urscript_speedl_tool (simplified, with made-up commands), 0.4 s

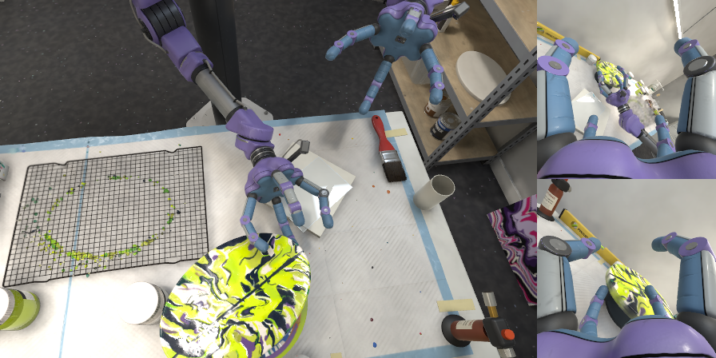R 69 619 180, 34 -10 -94, -94 0 -34, 122, tips 0 -71 179, 70 0 179, 0 70 179, -71 0 179. L 239 459 459, -46 3 -88, 2 -100 -5, 195, tips 0 110 179, 110 0 179, 0 -110 179, -110 0 179. Camera 1521, 2 90 44, 100 -2 0

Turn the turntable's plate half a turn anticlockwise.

right: speedl(in_tool([-0.009, -0.026, 0.099, -0.61, -0.24, -0.02]), a=5)
right: rq_move(96)
right: set_thumb([0.000, 0.000, 0.000])
right: set_index([0.000, 0.000, 0.000])
right: set_middle([0.000, 0.000, 0.000])
right: set_ring([0.000, 0.000, 0.000])
left: speedl(in_tool([0.000, 0.000, 0.000, 0.00, 0.00, 0.00]), a=5)
left: rq_move(0)
left: set_thumb([0.000, 0.000, 0.000])
left: set_index([0.000, 0.000, 0.000])
left: set_middle([0.000, 0.000, 0.000])
left: set_ring([0.000, 0.000, 0.000])
